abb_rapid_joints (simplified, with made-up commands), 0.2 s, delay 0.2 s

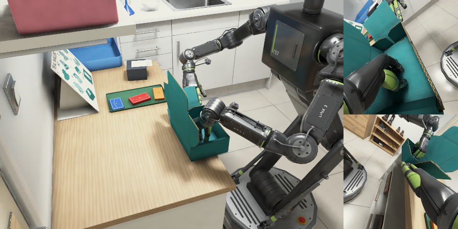R joints -3 55 -9 104 98 -68 -72, 349 -274 810, 4 18 -98, 20 96 19, 28, tips 55 104 74, 27 144 97, 4 151 105, -17 145 97, -40 121 88. L joints 39 22 -51 95 59 -76 -31, 432 23 820, -1 10 -99, -16 98 10, 23, tips 15 -28 124, 21 -66 125, 4 -67 125, -13 -66 121, -27 -69 109. Torso joints 436. Base. Camera 802 831 1589, -23 -78 -59, -95 31 -3
T_ROB_R: MoveAbsJ [-3.1,54.8,-9.2,103.5,97.6,-67.7,-72.2], v10, fine, tool0;
T_ROB_R: g_MoveTo 28.4;
T_ROB_R: Set_thumb [55.4,103.7,74.2];
T_ROB_R: Set_index [27.4,143.7,96.7];
T_ROB_R: Set_middle [4.4,150.6,105.3];
T_ROB_R: Set_ring [-17.3,145.3,97.2];
T_ROB_R: Set_little [-39.7,120.6,88.2];
T_ROB_L: MoveAbsJ [39.1,22.2,-51.1,95.2,59.3,-76.2,-30.6], v10, fine, tool0;
T_ROB_L: g_MoveTo 23.4;
T_ROB_L: Set_thumb [15.1,-27.6,124.3];
T_ROB_L: Set_index [21.0,-65.5,125.5];
T_ROB_L: Set_middle [4.1,-66.6,125.2];
T_ROB_L: Set_ring [-12.6,-66.4,121.0];
T_ROB_L: Set_little [-26.9,-69.1,109.4];
Set_torso [436.1];
Set_base [0.0,0.0,0.0];

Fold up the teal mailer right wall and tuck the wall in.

T_ROB_R: MoveAbsJ [14.1,51.7,-20.2,105.3,90.9,-77.3,-63.7], v400, fine, tool0;
T_ROB_R: g_MoveTo 30.7;
T_ROB_R: Set_thumb [55.3,103.8,74.2];
T_ROB_R: Set_index [27.2,143.7,96.6];
T_ROB_R: Set_middle [3.5,155.1,100.4];
T_ROB_R: Set_ring [-17.5,144.6,97.9];
T_ROB_R: Set_little [-40.3,122.8,85.1];
T_ROB_L: MoveAbsJ [38.6,22.4,-52.1,94.1,58.4,-76.5,-31.1], v60, fine, tool0;
T_ROB_L: g_MoveTo 25.5;
T_ROB_L: Set_thumb [15.2,-27.7,124.3];
T_ROB_L: Set_index [22.1,-68.9,126.3];
T_ROB_L: Set_middle [3.6,-67.1,125.7];
T_ROB_L: Set_little [-27.0,-69.0,109.4];
